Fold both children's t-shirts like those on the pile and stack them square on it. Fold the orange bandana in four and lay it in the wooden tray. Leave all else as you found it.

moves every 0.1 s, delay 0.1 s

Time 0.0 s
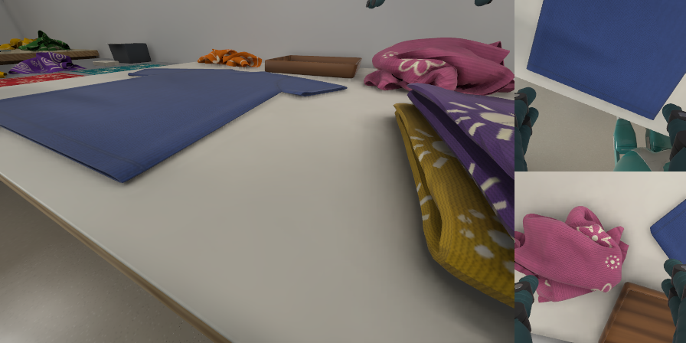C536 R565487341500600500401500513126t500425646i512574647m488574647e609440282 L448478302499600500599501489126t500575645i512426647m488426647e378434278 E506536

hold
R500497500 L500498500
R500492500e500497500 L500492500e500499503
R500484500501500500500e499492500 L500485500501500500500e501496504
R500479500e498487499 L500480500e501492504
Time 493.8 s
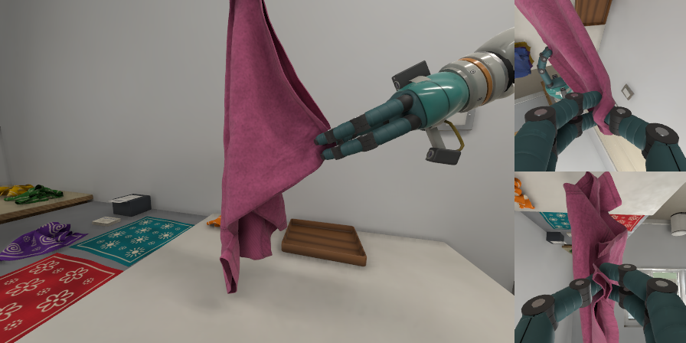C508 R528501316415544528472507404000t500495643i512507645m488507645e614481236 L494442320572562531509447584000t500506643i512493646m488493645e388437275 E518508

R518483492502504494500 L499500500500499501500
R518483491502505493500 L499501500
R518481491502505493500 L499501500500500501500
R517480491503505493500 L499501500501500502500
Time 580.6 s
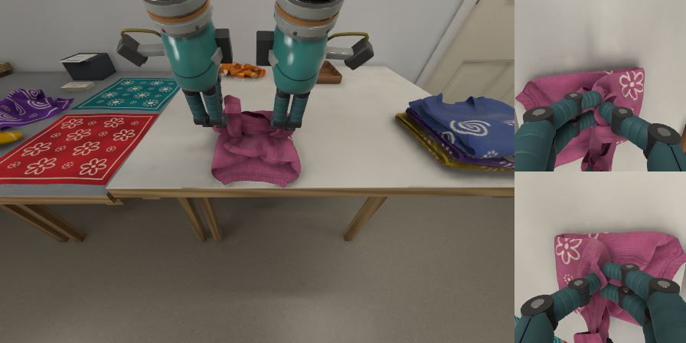C545 R512541322499589545499545411000t500493644i512510646m488506645e563434282 L485541320502590544501456590000t500507643i512493645m488491646e436430282 E500545

R499526491506500499500 L501525490506500501500e506524509
R500515495 L501514495
R500505498 L500505498501500500500
L500499500
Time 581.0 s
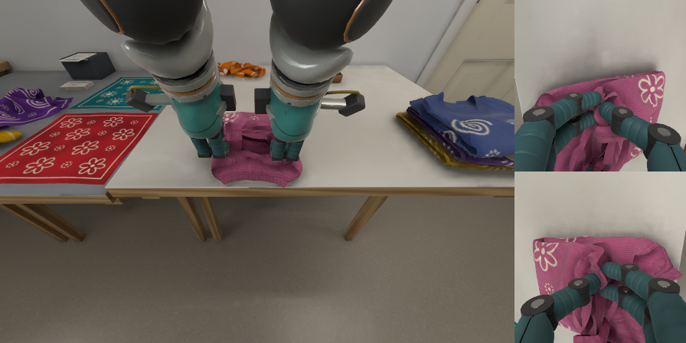C545 R512550318500586551499551414000t500493644i512510646m488506645e559442285 L485549316501586551501449586000t500507643i512493645m488491646e438440285 E500545

hold
hold
hold
L500499500
R500499501 L500498501
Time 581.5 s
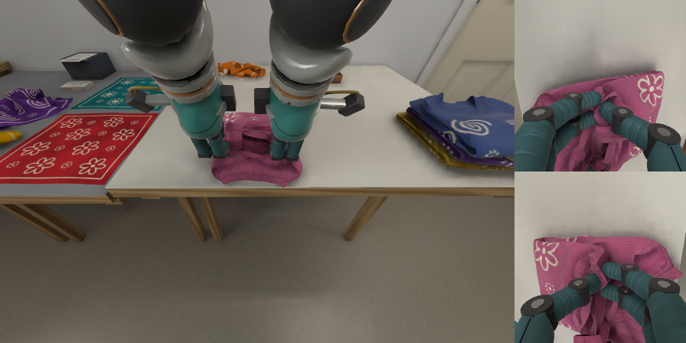C545 R511550318500586551499551414000t500493644i512510646m488506645e559442285 L485549316501586551501449586000t500507643i512493645m488491646e438440285 E500545

hold
hold
hold
R500503499 L500503499
R500506499 L500507499
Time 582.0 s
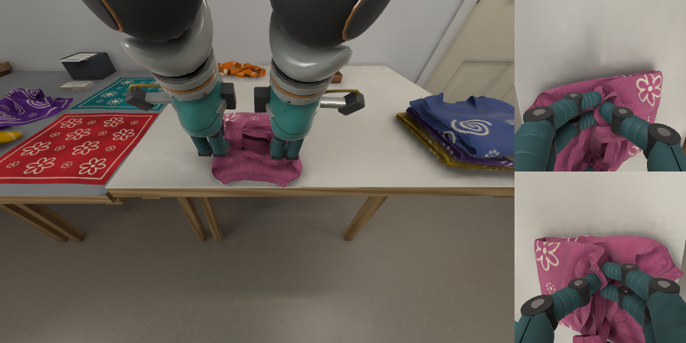C545 R512550318500586551499551414000t500493644i512510646m488506645e559443285 L485549317501586551501449586000t500507643i512493645m488491646e438440285 E500545

R500509500 L500510500
R500511500 L500510500
R500510499 L500509499
R500508499 L500507500
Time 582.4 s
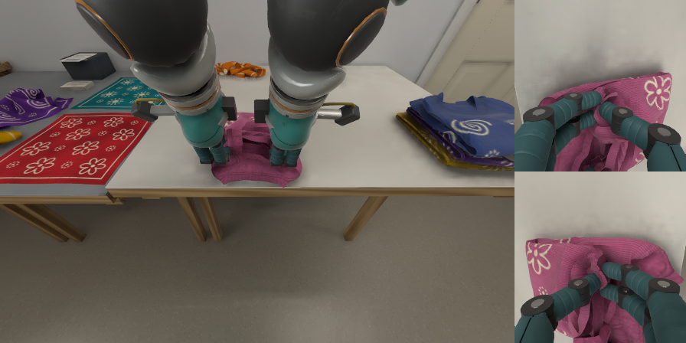C545 R511554318500586551499551414000t500493644i512510646m488506645e559446286 L485553316501586551501449586000t500507643i512493645m488491646e438443286 E500545

L500504500
L499502500
hold
hold
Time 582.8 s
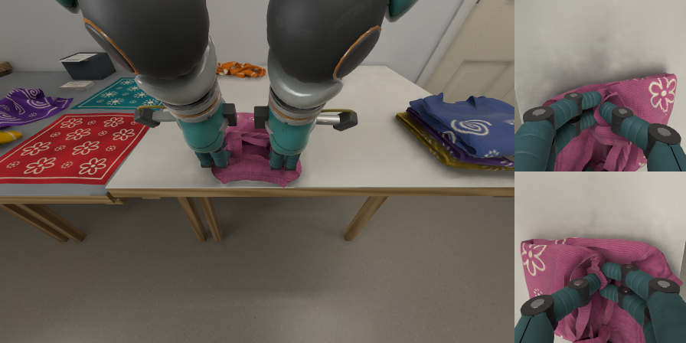C545 R511555318500586551499551414000t500493644i512510646m488506645e559448286 L485554316501586551501449586000t500507643i512493645m488491646e438445287 E500545

hold
R501500500 L500499500
R501499500 L500497500e504496499
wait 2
R500500501
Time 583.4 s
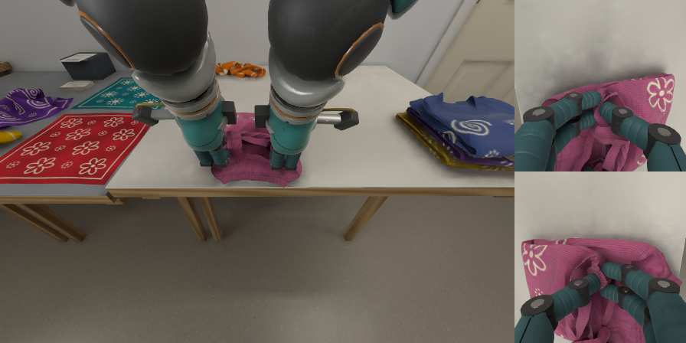C545 R512555318500586551499551414000t500493644i512510646m488506645e559447286 L485554316501586551501449586000t500507643i512493645m488491646e439444286 E500545

hold
hold
R500502500 L501502500
R500504500 L500504501
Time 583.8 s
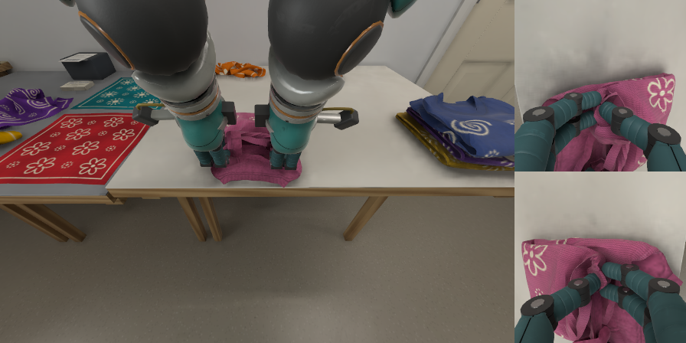C545 R512555318500586551499551414000t500493644i512510646m488506645e559447286 L485554316501586551501449586000t500507643i512493645m488491646e439444286 E500545

R500504500 L500504500
hold
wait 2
L500501501
L500503501
